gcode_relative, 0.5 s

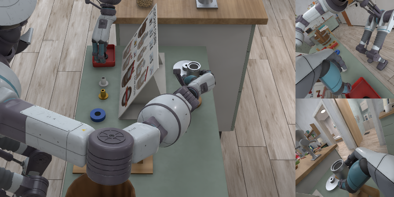R 800 80 898, -17 86 -49, 98 20 2, 41, tips 24 26 153, 30 87 154, 6 88 154. L 442 302 852, 1 0 -100, 23 97 0, 52, tips 22 -21 153, 30 -94 154, 6 -94 154. Base. Camera 535 -1175 2013, 5 72 -70, 100 -7 0

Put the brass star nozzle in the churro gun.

T1 G91 G1 X0.0 Y0.0 Z0.0 A0.0 B0.0 C0.0 S26.5
T2 G91 G1 X-0.7 Y-123.9 Z-6.6 A-0.1 B0.1 C-23.4 S52.1
